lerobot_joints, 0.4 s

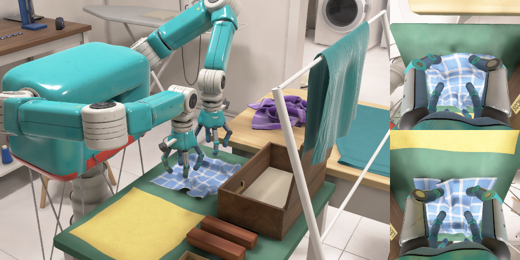R joints 101 26 -80 101 97 -82 -39, 378 12 60, 0 0 -100, -69 72 0, 58, tips 0 -35 123, 36 0 123, 0 36 123, -36 0 123. L joints 128 53 -123 123 -68 50 120, 378 173 61, 0 1 -100, 71 70 1, 70, tips 0 42 123, 41 0 123, 0 -42 123, -42 0 123. Torso joints 313. Base. Camera 1025 -934 737, -48 76 -44, 85 53 -1
{"right_j1.pos": 101.2, "right_j2.pos": 26.0, "right_j3.pos": -80.5, "right_j4.pos": 100.6, "right_j5.pos": 96.9, "right_j6.pos": -82.2, "right_j7.pos": -39.4, "right_grip.pos": 46, "right_thumb_x.pos": 0.0, "right_thumb_y.pos": -35.3, "right_thumb_z.pos": 122.6, "right_index_x.pos": 35.6, "right_index_y.pos": 0.0, "right_index_z.pos": 123.2, "right_middle_x.pos": 0.0, "right_middle_y.pos": 35.7, "right_middle_z.pos": 123.4, "right_ring_x.pos": -35.5, "right_ring_y.pos": 0.0, "right_ring_z.pos": 123.0, "left_j1.pos": 128.3, "left_j2.pos": 52.8, "left_j3.pos": -123.1, "left_j4.pos": 123.3, "left_j5.pos": -68.1, "left_j6.pos": 50.4, "left_j7.pos": 119.6, "left_grip.pos": 56, "left_thumb_x.pos": 0.0, "left_thumb_y.pos": 41.7, "left_thumb_z.pos": 123.4, "left_index_x.pos": 41.4, "left_index_y.pos": 0.0, "left_index_z.pos": 123.5, "left_middle_x.pos": 0.0, "left_middle_y.pos": -42.0, "left_middle_z.pos": 123.4, "left_ring_x.pos": -41.6, "left_ring_y.pos": 0.0, "left_ring_z.pos": 123.0, "t1.pos": 313.2, "forward.pos": 0.0, "left.pos": 0.0, "turn_left.pos": 0.0}

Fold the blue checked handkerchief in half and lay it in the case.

{"right_j1.pos": 101.1, "right_j2.pos": 25.6, "right_j3.pos": -80.6, "right_j4.pos": 100.2, "right_j5.pos": 96.9, "right_j6.pos": -82.3, "right_j7.pos": -39.6, "right_grip.pos": 44, "right_thumb_x.pos": 0.0, "right_thumb_y.pos": -34.6, "right_thumb_z.pos": 123.5, "right_index_x.pos": 34.7, "right_index_y.pos": 0.0, "right_index_z.pos": 123.2, "right_middle_x.pos": 0.0, "right_middle_y.pos": 35.2, "right_middle_z.pos": 123.4, "right_ring_x.pos": -35.1, "right_ring_y.pos": 0.0, "right_ring_z.pos": 123.0, "left_j1.pos": 128.2, "left_j2.pos": 52.4, "left_j3.pos": -122.9, "left_j4.pos": 123.0, "left_j5.pos": -67.8, "left_j6.pos": 50.7, "left_j7.pos": 119.5, "left_grip.pos": 56, "left_thumb_x.pos": 0.0, "left_thumb_y.pos": 41.8, "left_thumb_z.pos": 123.4, "left_index_x.pos": 41.5, "left_index_y.pos": 0.0, "left_index_z.pos": 123.4, "left_middle_x.pos": 0.0, "left_middle_y.pos": -42.2, "left_middle_z.pos": 123.3, "left_ring_x.pos": -41.7, "left_ring_y.pos": 0.0, "left_ring_z.pos": 123.7, "t1.pos": 313.2, "forward.pos": 0.0, "left.pos": 0.0, "turn_left.pos": 0.0}
